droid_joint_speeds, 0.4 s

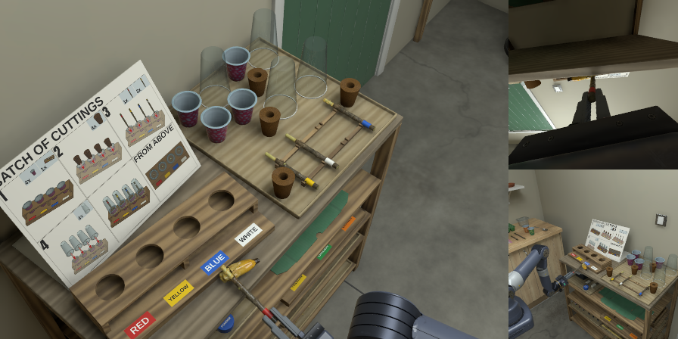R joints -26 84 91 23 -98 168, 598 169 2, 98 4 22, -1 99 -17, 12. Torso joints 492. Base. Camera 273 550 1139, 43 -43 -79, -70 -71 1

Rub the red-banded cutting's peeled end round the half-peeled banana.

[-0.01, -0.09, 0.09, 0.01, 0.00, 0.00, 1.00, 0.000, 0.000, 0.000, 0.000]
